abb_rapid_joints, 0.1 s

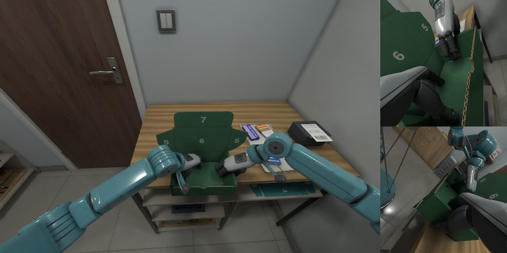R joints 42 46 -46 105 77 -65 -49, 452 -172 26, 11 -1 -99, 9 100 0, 26, tips 15 38 125, 21 78 126, 4 79 126. L joints 45 16 -59 103 27 -72 21, 465 -20 17, 0 0 -100, -73 69 0, 79, tips 14 -3 126, 21 -97 126, 4 -97 125. Torso joints 268. Base. Head -2 42. Camera 166 -4 550, 74 -3 -67, -4 -100 0
T_ROB_R: MoveAbsJ [42.2,46.5,-45.9,105.2,77.4,-65.2,-48.7], vmax, fine, tool0;
T_ROB_R: g_MoveTo 25.8;
T_ROB_R: Set_thumb [15.3,37.9,124.8];
T_ROB_R: Set_index [20.9,78.3,125.6];
T_ROB_R: Set_middle [3.8,79.1,125.7];
T_ROB_L: MoveAbsJ [44.9,15.9,-58.6,102.5,27.0,-71.5,20.7], vmax, fine, tool0;
T_ROB_L: g_MoveTo 78.7;
T_ROB_L: Set_thumb [14.4,-3.4,125.6];
T_ROB_L: Set_index [21.0,-97.2,126.0];
T_ROB_L: Set_middle [4.5,-97.1,125.1];
Set_torso [268.4];
Set_base [0.0,0.0,0.0];
Set_head [-2.2,42.2];

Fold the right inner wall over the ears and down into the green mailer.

T_ROB_R: MoveAbsJ [42.3,46.4,-45.9,105.1,77.3,-65.3,-48.6], vmax, fine, tool0;
T_ROB_R: g_MoveTo 0.0;
T_ROB_R: Set_thumb [19.3,69.9,106.8];
T_ROB_R: Set_index [19.9,53.3,119.6];
T_ROB_R: Set_middle [4.8,65.1,121.7];
T_ROB_L: MoveAbsJ [43.6,16.8,-58.9,102.2,26.3,-69.7,20.5], vmax, fine, tool0;
T_ROB_L: g_MoveTo 87.1;
T_ROB_L: Set_thumb [15.3,3.0,125.1];
T_ROB_L: Set_index [20.9,-96.7,126.2];
T_ROB_L: Set_middle [4.3,-99.4,125.3];
Set_base [0.0,-0.1,0.0];
